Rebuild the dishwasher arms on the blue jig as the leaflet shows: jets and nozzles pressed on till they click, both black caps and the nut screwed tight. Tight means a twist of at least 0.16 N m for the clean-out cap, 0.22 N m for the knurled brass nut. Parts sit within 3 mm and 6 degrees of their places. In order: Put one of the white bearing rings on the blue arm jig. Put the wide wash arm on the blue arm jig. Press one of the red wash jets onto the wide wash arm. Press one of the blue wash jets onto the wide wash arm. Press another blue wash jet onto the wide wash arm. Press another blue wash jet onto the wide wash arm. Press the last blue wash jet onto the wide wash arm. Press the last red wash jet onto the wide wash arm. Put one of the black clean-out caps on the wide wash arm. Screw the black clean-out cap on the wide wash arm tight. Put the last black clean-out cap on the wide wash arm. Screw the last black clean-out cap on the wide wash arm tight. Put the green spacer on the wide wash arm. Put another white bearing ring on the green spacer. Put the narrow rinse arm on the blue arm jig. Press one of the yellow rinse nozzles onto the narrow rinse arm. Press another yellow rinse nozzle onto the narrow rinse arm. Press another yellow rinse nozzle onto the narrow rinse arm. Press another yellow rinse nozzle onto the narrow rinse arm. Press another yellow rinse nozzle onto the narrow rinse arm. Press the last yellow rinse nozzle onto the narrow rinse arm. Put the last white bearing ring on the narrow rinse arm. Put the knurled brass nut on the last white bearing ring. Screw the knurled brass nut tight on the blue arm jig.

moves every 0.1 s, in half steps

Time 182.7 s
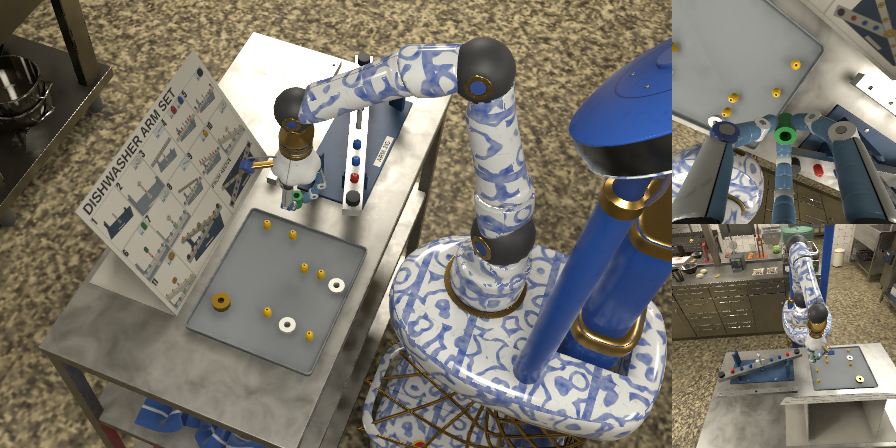C555 R492808480499600500535500594017t500485646i515509646m485508646e562708463

R541456573
R545460582
R546464587
R547466590
R549466591e519502516
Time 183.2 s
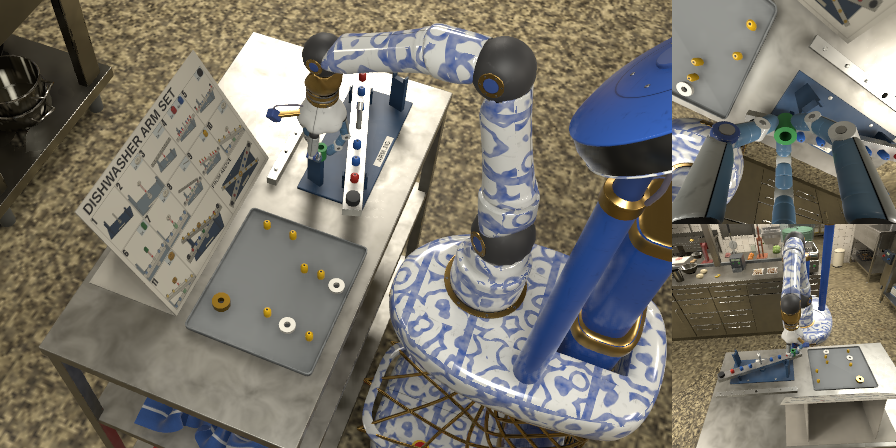C555 R504797502499600500535501594017t500485646i515509646m485508646e569706462

R550470589
R550470589
R548470588
R550472589
R550476589
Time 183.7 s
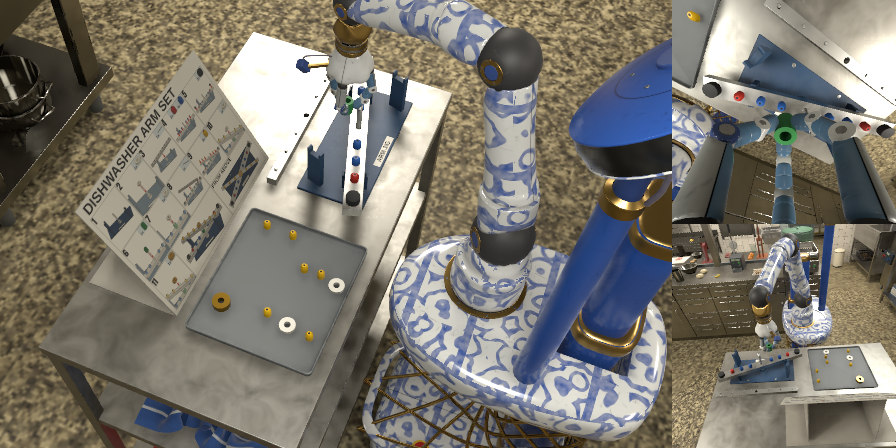C555 R518790526499600500535501594017t500485646i515509646m485508646e572707468

R544480584
R534492561
R520504537
R509506517
hold
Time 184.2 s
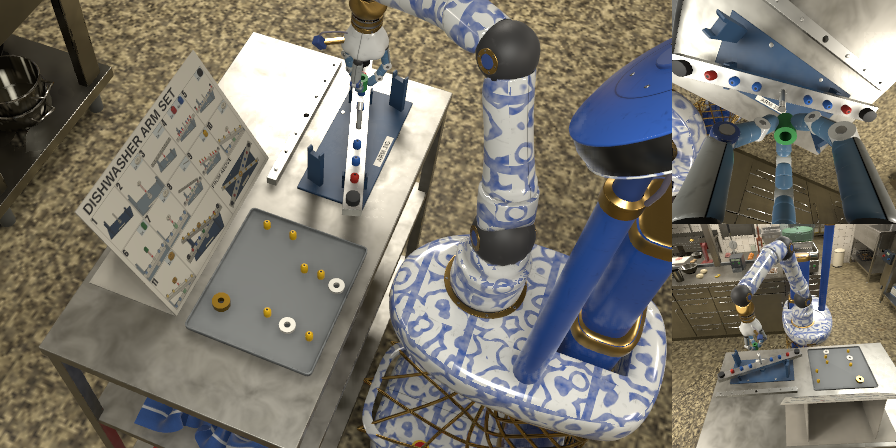C555 R524789538500600500535500594017t500485646i515509646m485508646e573710475

hold
hold
R499508495499500497500
R499518490498500496500
R500522493
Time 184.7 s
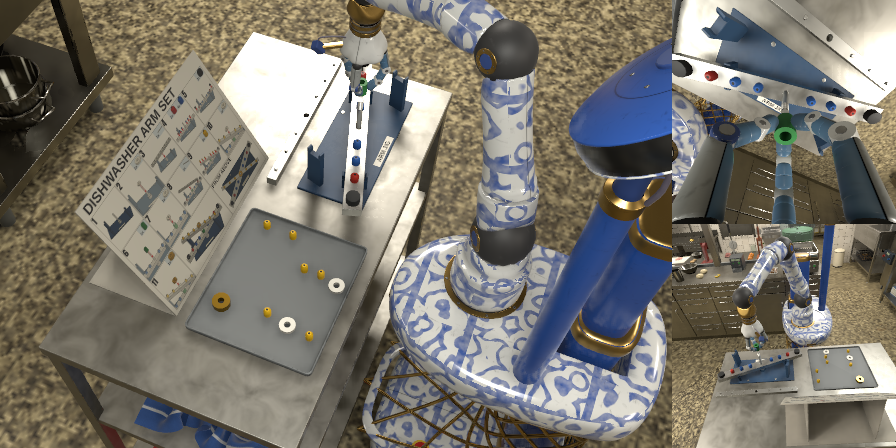C555 R524791536501600499535501594017t500485646i515509646m485508646e572710475

R500520496
R501520498
R500520500
R500518500
R500514500
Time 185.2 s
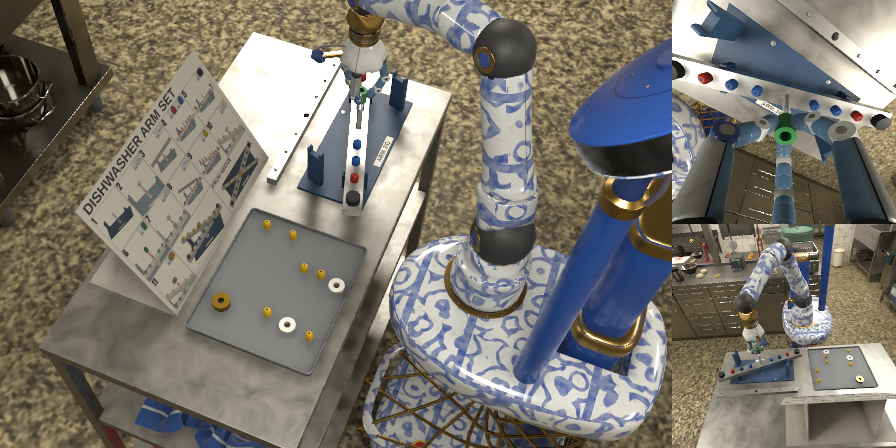C555 R524796536501600499535501594017t500485646i515509646m485508646e572710476

R500512500
R500510500e506502510
Re505502507
R500502500
hold
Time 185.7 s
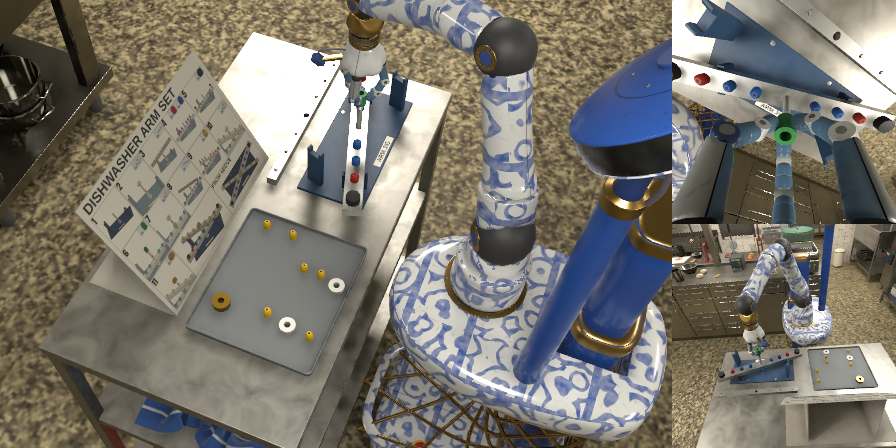C555 R524798536501600499535501594017t500485646i515509646m485508646e572711477

hold
R501522498
R501544498
R500558500
R500562500
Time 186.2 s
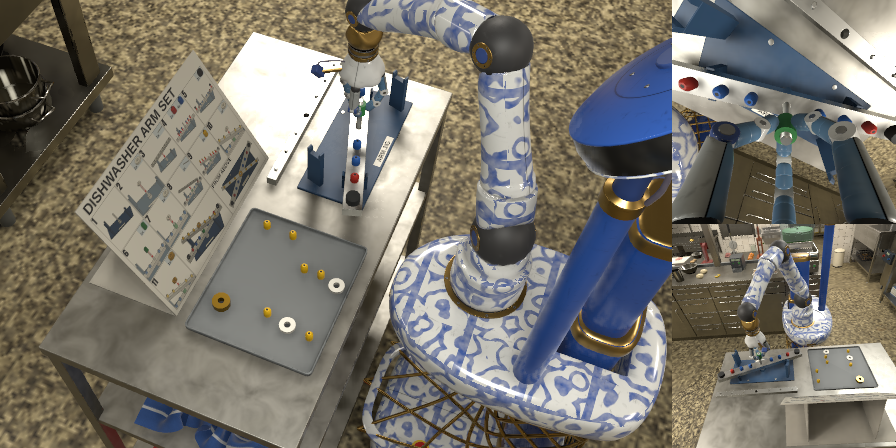C555 R524808536501600499535501594017t500485646i515509646m485509646e572712480

R501560498
R501550498
R499534497
R498516499
R501506498
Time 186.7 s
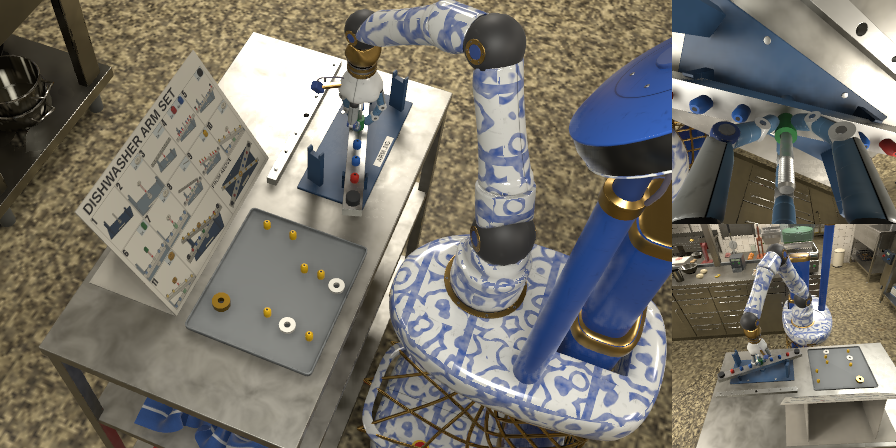C555 R524817536501600499535501594017t500485646i515509646m485509646e570714484

Ri485493493m516491491
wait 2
Rt500506498i492496497m508495496
Rt500499500i500499500m500499500
Ri501500500m499500500
Rt500498500m499501500
Rt500498499i501501499m498501499
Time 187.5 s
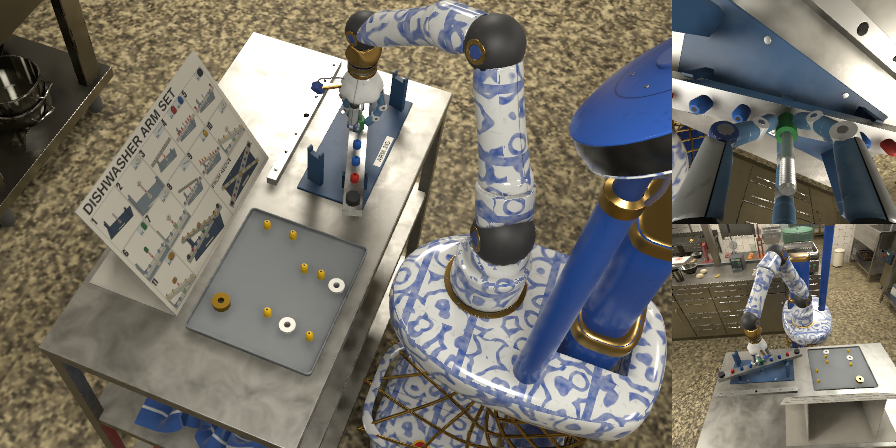C555 R524817536501600499535501594021t500483646i517510647m484510647e570714484

Rt500497500i502501500
Rt500494500i505503500m495502500
Rt500494501
Ri502501500
hold
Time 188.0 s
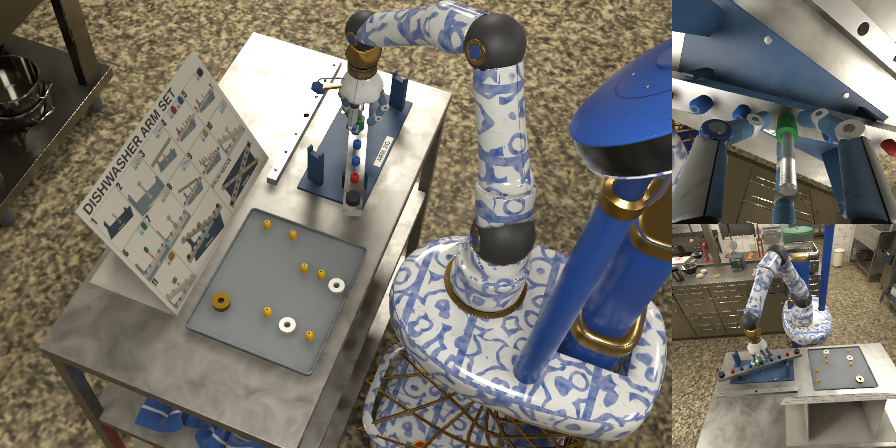C555 R524817536501600499535501594033t500476647i521513646m479512646e570714484

Rt500499500
hold
R499498502
hold
R498488499t500496500i504502500m497502500
R500470496
R500458488500498500500
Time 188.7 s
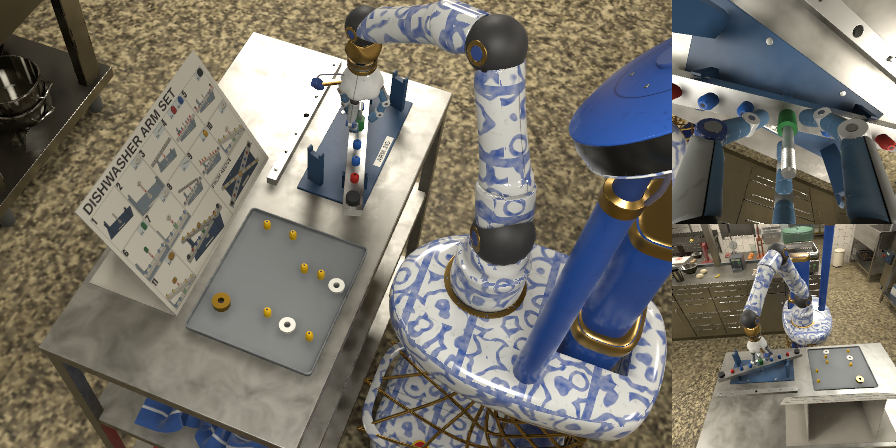C555 R524814536501600499535501594039t500473646i524514646m477514646e570714483

R497456477500494500500
R494464462498492499500
R492472447498490499500
R490482429499486502500
R489492412499484502500
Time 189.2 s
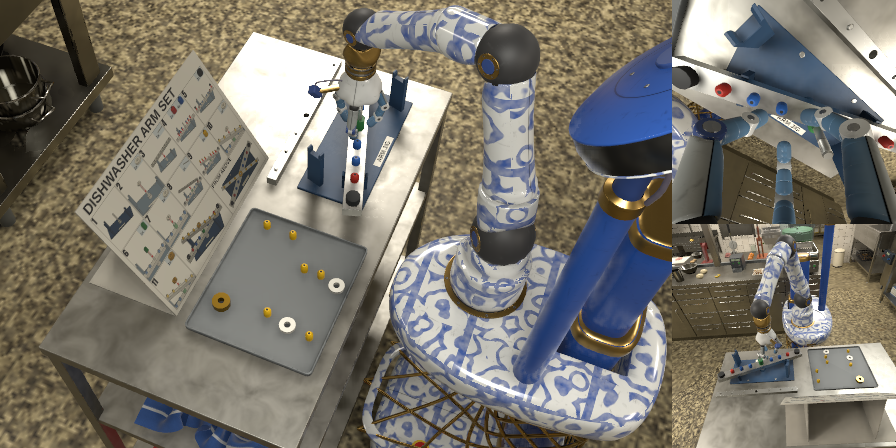C555 R522806522501600499525501597041t500472646i525515647m476514646e572708472

R489502401500482500500
R484508396500478500500
R484512393498476499500
R482516392497476501500
R479516393497476501500
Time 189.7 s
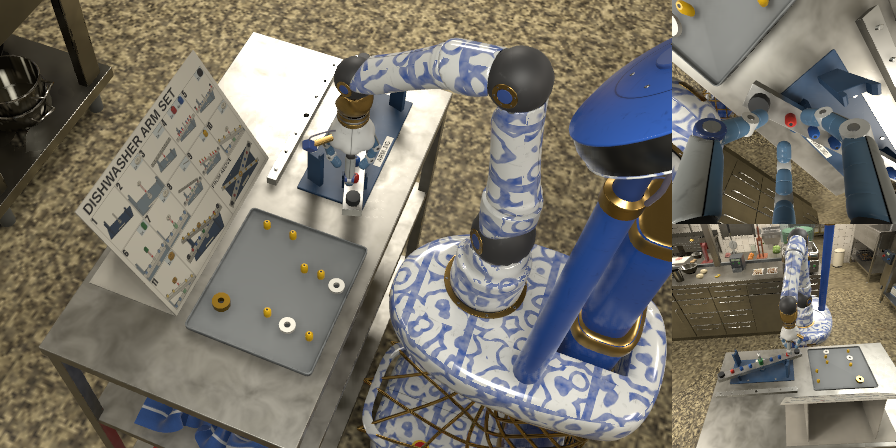C555 R517809494501600500505500600041t500472646i525515647m476514646e574704455

R475516393497474501500
R471516395499474502500
R468516396499474502500
R464516395498474499500
R458518397498474499500
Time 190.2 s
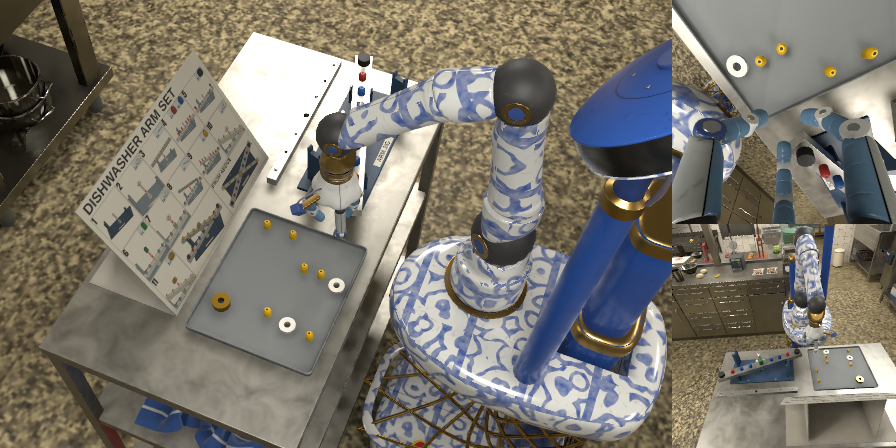C555 R509813466501600500481500598041t500472646i525515647m476514646e573704449

R455518399497474501500e472506528
R454516401498476503500e462510538
R451516402498476503500e449514540
R449518401497476501500e433520535
R448522402497478501500e422526526
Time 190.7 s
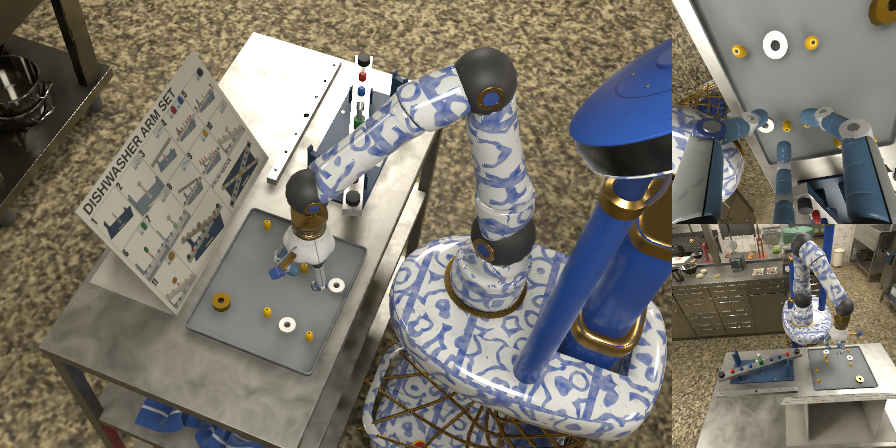C555 R498817442501600501462500592041t500472646i525515647m476514646e561707457

R449524405499482502500e419532515
R457526419499486502500
R472528442499490502500
R483522469499494502500
hold
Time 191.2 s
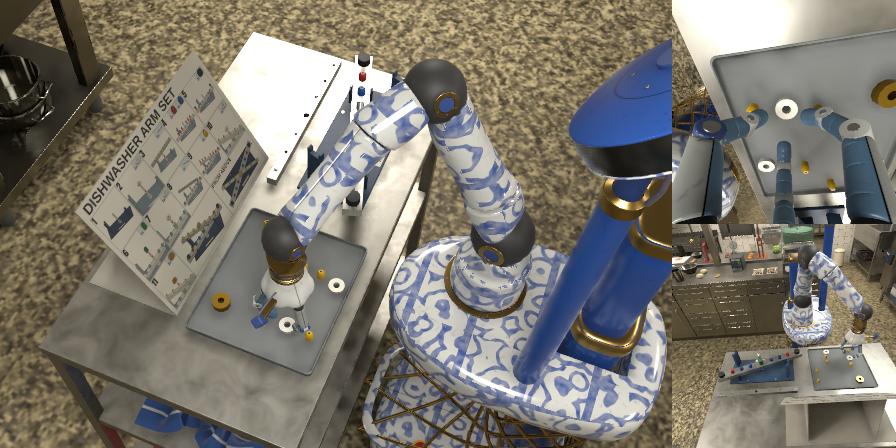C555 R488824424501600501451500587041t500472646i525515647m476514646e544714458

R497502498
hold
hold
R497512501
R496526500
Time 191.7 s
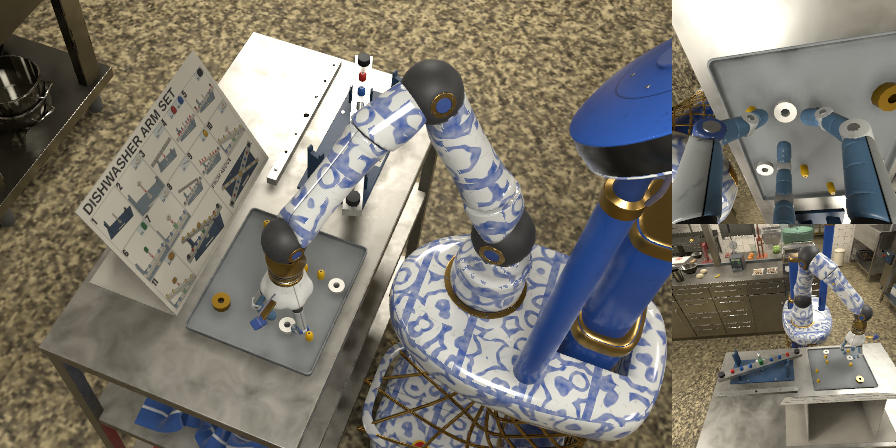C555 R488825424500600500451500587041t500472646i525515647m476514646e543714458

R496534500
R498532499
R500526500
R500522500
R502514501
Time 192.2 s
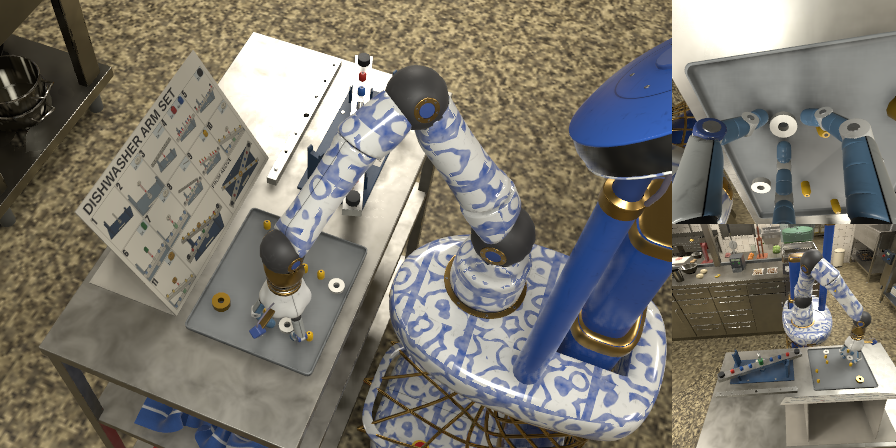C555 R487834424500600500451500587041t500472646i525515647m476514646e538718458

R502508501
hold
hold
Rt500502500i498499500m502499500
Rt500505500i496498500m504498500
hold
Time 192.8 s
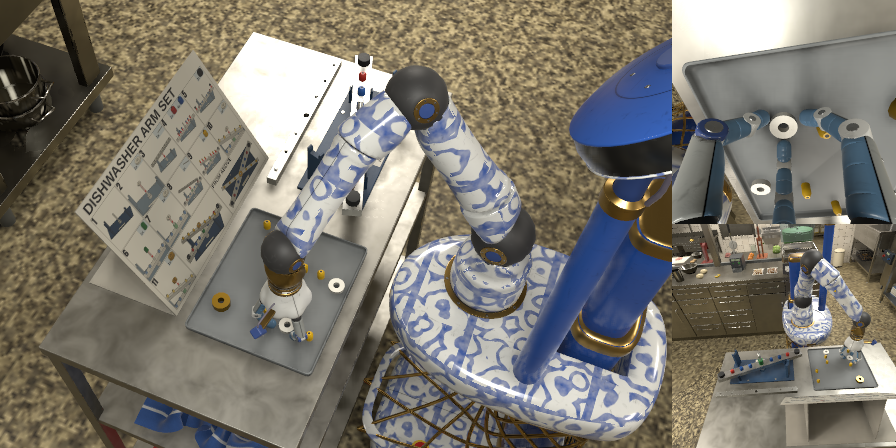C555 R487834424500600500451500587036t500475646i523514646m478513646e538718458

Rt500505500i496498500m503498500
Rt500505500i497498500m503498500
R500504500i497498500m503498500
Rt500504500i497498500m503498500
Rt500501500i501500500m499500500
R500504500t500503498i496498498m504498498
Rt500506497i492495496m508495496
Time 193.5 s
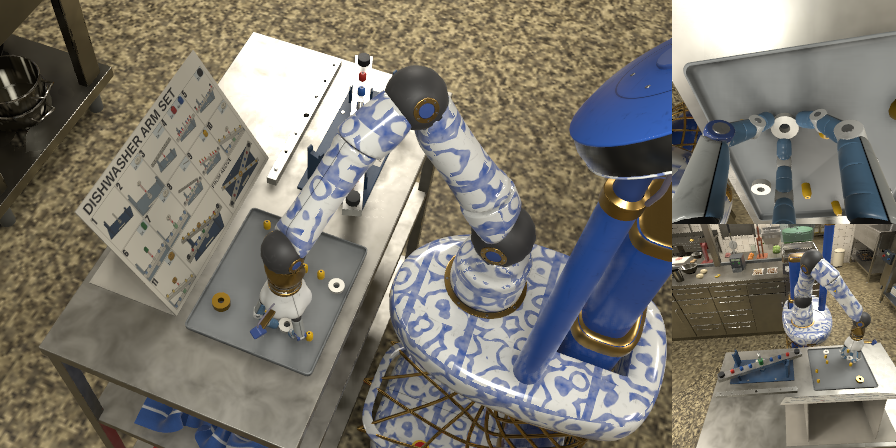C555 R487834424500600500451500587029t500479646i520512646m481511646e537718458

Rt500507497
hold
Rt500506498
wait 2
R501484505
R504468514
R511456529
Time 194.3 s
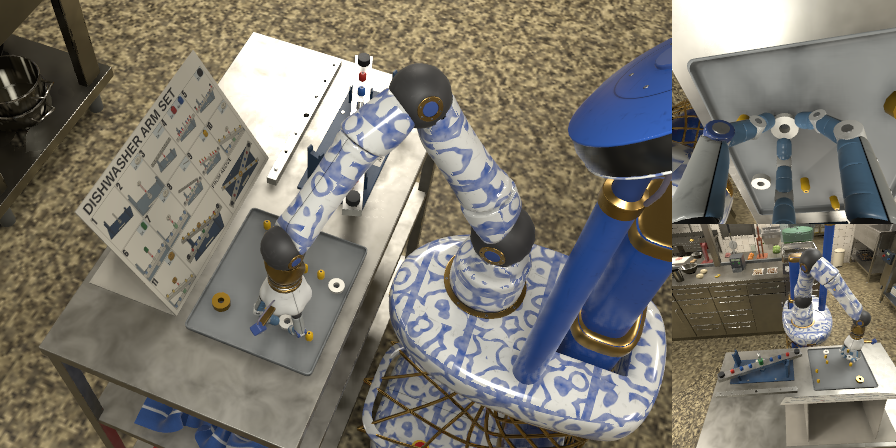C555 R487831425500600500451500587026t500480646i519511645m482511646e540716458

R517454550
R523452571e565472520
R527454588
R530458596
R531462597
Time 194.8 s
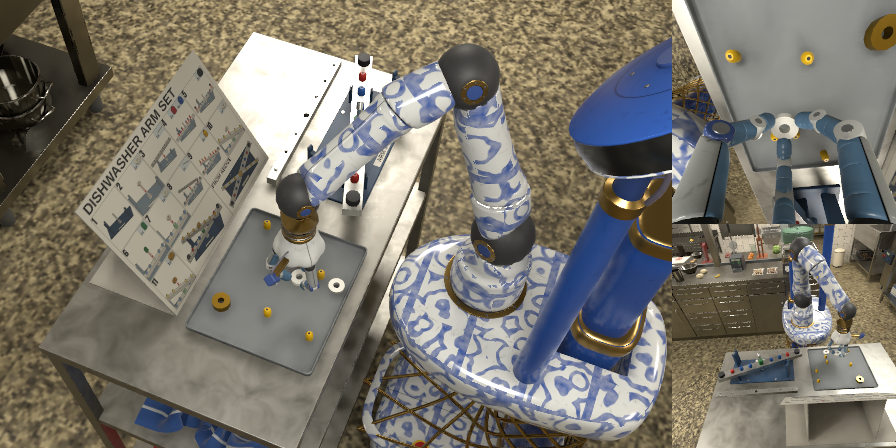C555 R494819444500600500451500587026t500480646i519511645m482511646e558709461

R531464597
R531466597
R531466597500500500500
R530466599
R530466599
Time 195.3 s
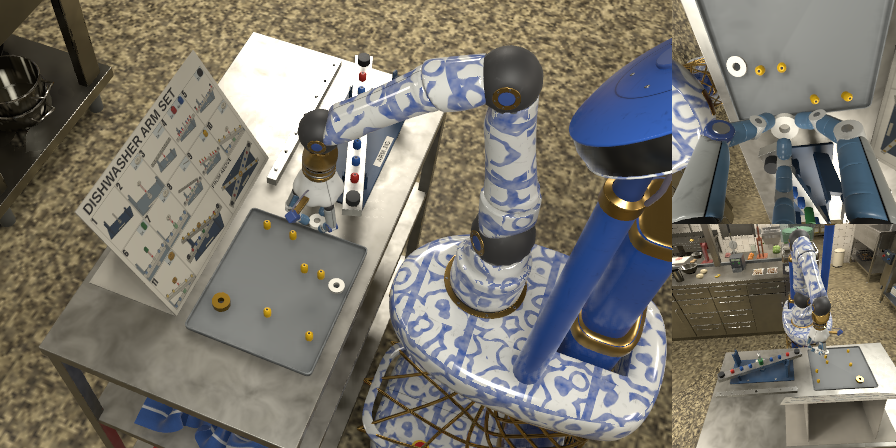C555 R501810467499600499451500587026t500480646i519511645m482511646e571705456

R531468597
R533468598
R531466597
R531466597
R530468599
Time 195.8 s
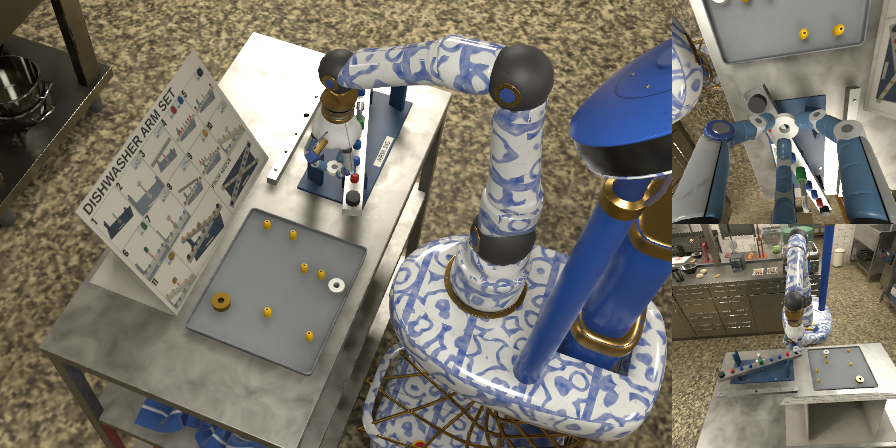C555 R511801496499600499450500587026t500480646i519511645m482511646e574704457

R530468599e509506540
R531468597e510508546
R533468598
R531470597
R530474596
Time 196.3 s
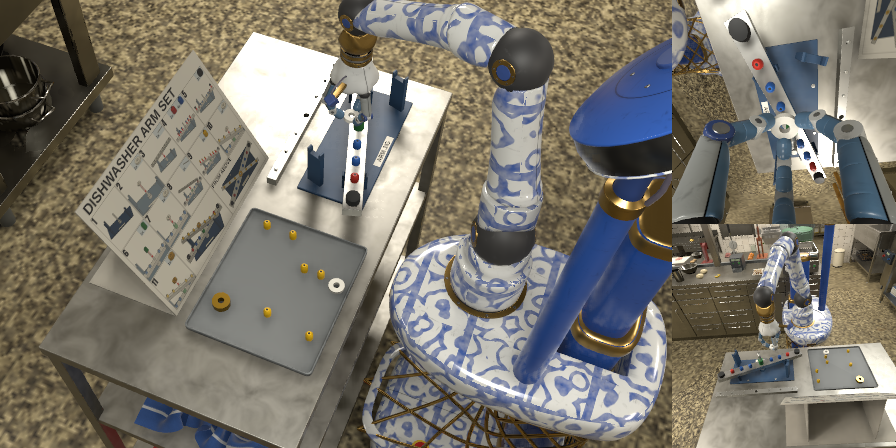C555 R519792522500600499451501587026t500480646i519511645m482511646e576707469

R527482588
R522494566
R512504542
R505506519
R501502505
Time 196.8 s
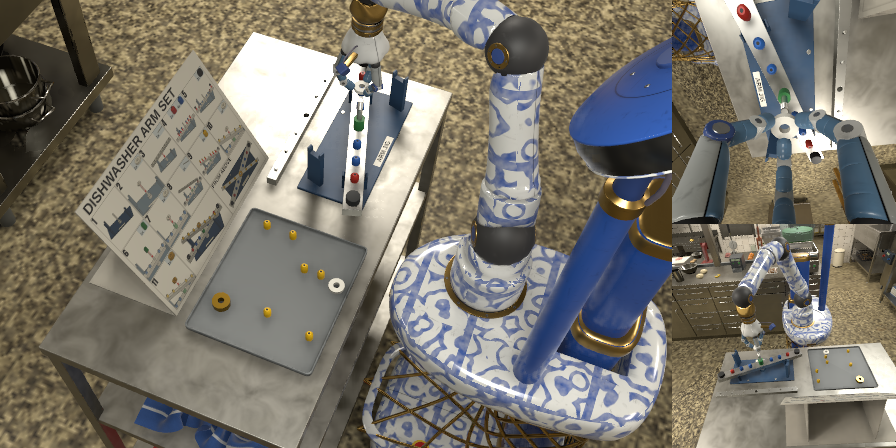C555 R524790537500600499451501587026t500480646i519511645m482511646e577710478

hold
hold
R499506497
R499514497
R499522497
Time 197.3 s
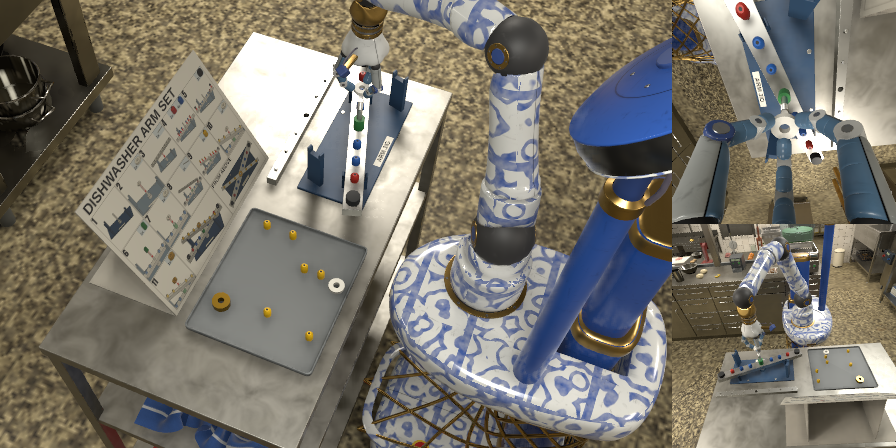C555 R524792537500600500451500587026t500480646i519511645m482511646e577710478

R500528500
R500526500
R500522500
R501518498
R500514500
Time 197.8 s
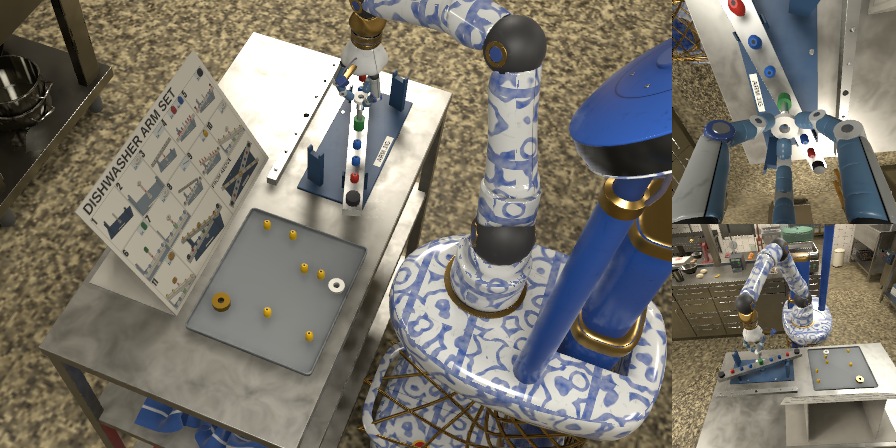C555 R524798537500600500451500587026t500480646i519511645m482511646e576711479

R500512500e505504507
R500510500
R500506500
hold
hold
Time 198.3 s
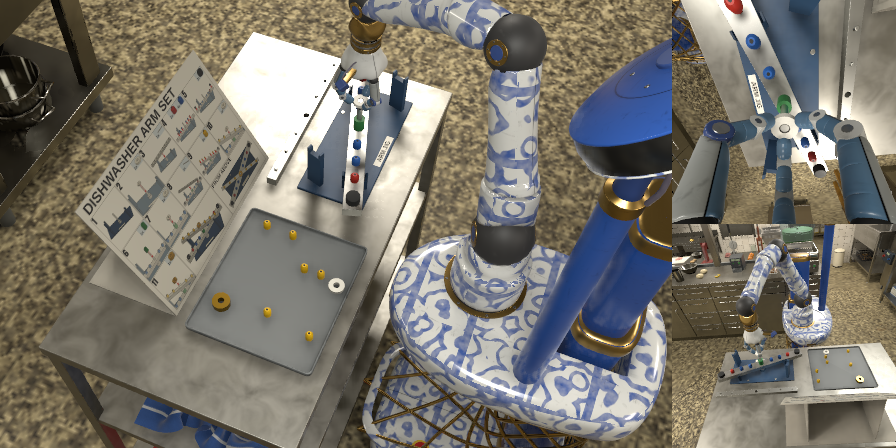C555 R524800537500600500451500587026t500480646i519511645m482511646e577712481

R500522500
R501542498
R500550500
R501546498
R500532500
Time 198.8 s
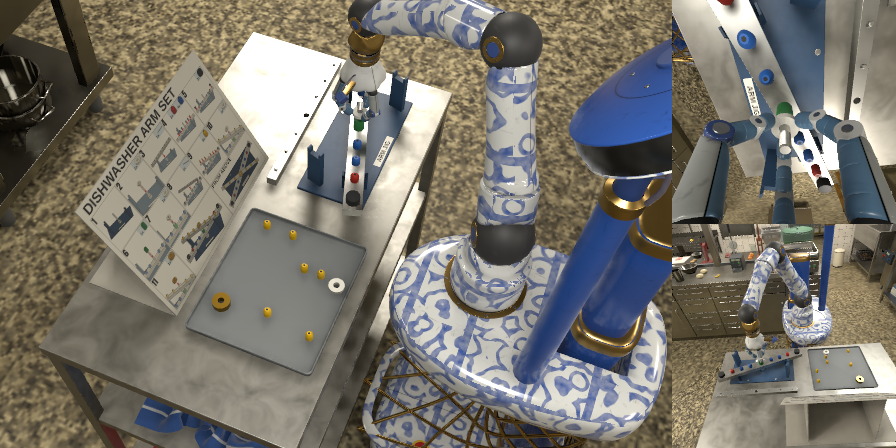C555 R524809537500600500451500587026t500480646i519511645m482511646e576714484

R500516500
R500506500
hold
Ri493497498
hold
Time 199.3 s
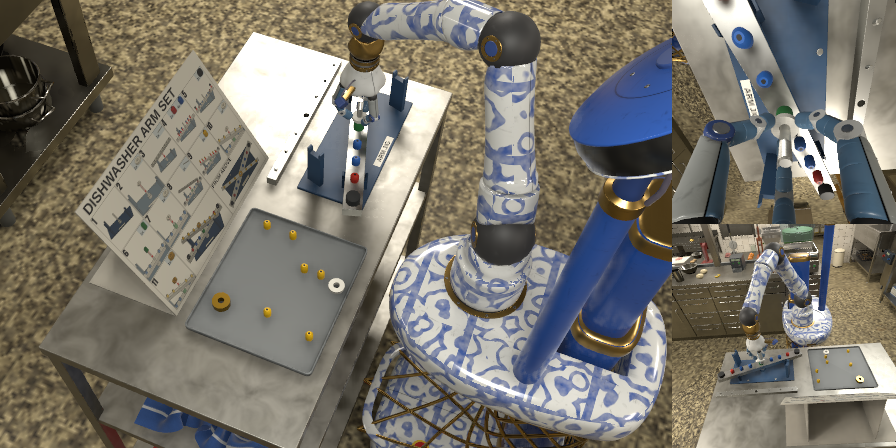C555 R524812537500600500451500587026t500480646i519511646m482511646e576714485

Rt500504498i495497498m506496498
Rt500501499i498499499m502499499
Rt500499500i501500500m499500500
Rt500499500m499501500
Rt500498500i502501500m498501500
Rt500498500i502501500m498501500
Rt500494500i504502500m496502500
hold
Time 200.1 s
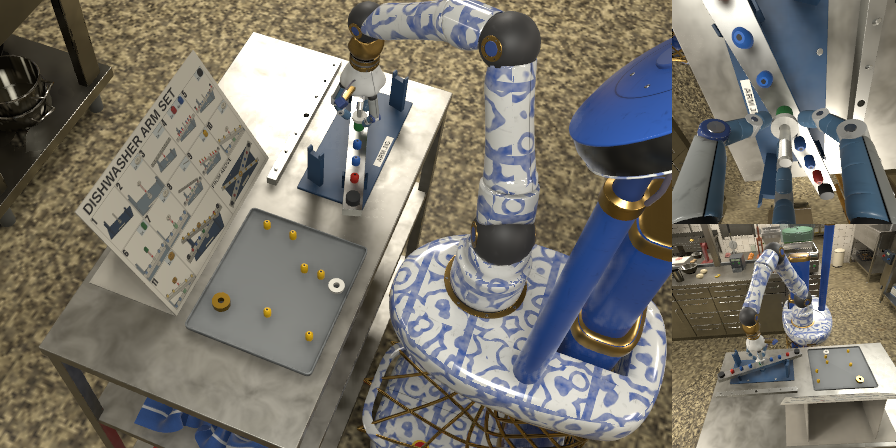C555 R524812537500600500451500587036t500475646i523513646m478513646e576714485

Rt500495500
Rm498501501
Rt500499501
R500498500
hold
Ri501500501
R500496500
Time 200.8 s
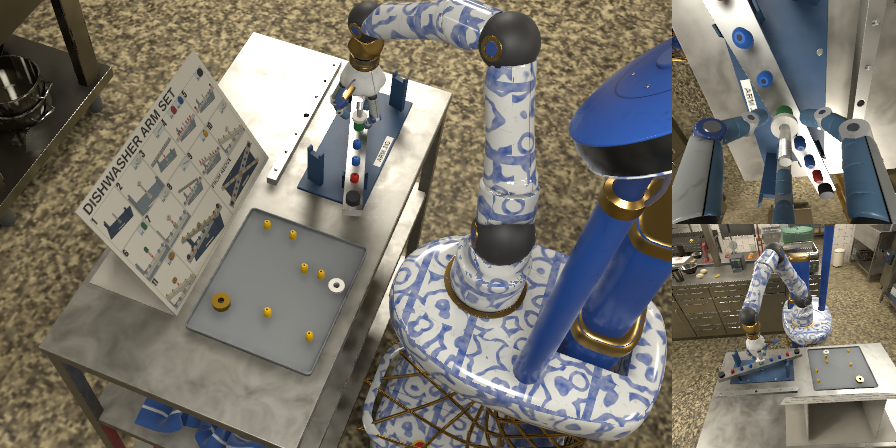C555 R524812537500600500451500587041t500471647i525514646m475514647e576714485

R496482500
R490468501500498500500t500498500i502501500m498501500
R472472500500490500500t500497500m497502500
R451486501500482500500
R435506504500472500500i501501500
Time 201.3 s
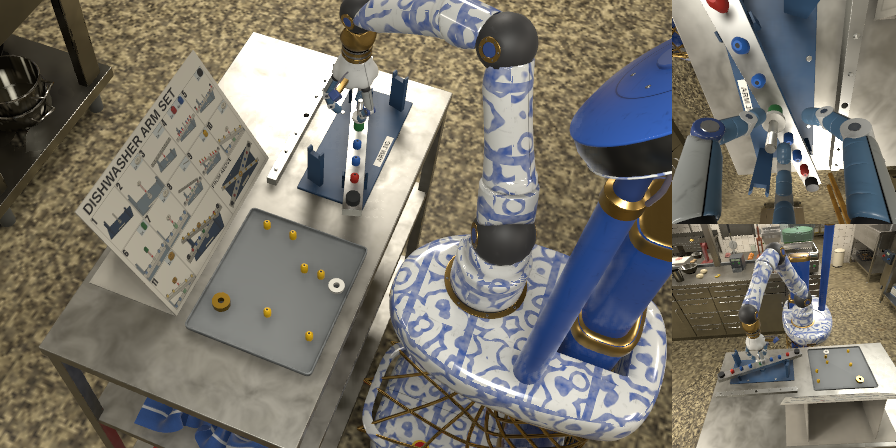C555 R518807537500600500445500583047t500469647i527515647m473516647e574715485

R432522509500466500500e472534548
R435530515500462500500
R441530526502464501500
R449530535502464501500
R455530545502464501500
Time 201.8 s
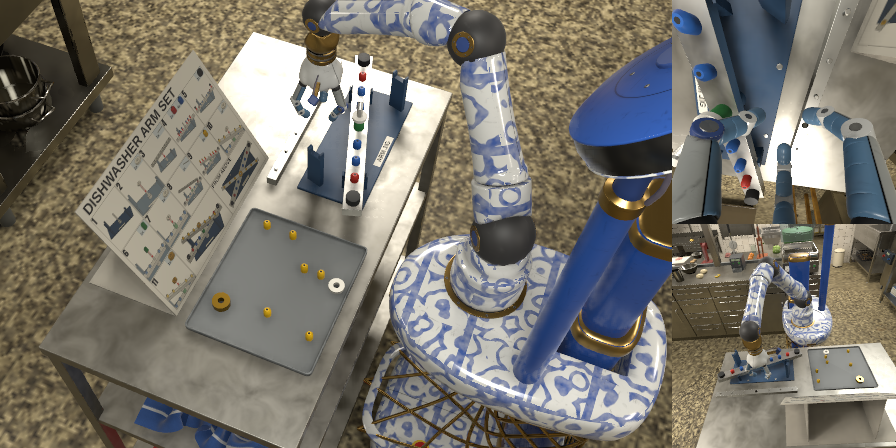C555 R503813541500600500423501564048t500468647i527516647m472516647e565725498

R460534556502462501500
R464536558502464501500
R475538546502474501500
R484536532502482501500
R493522517
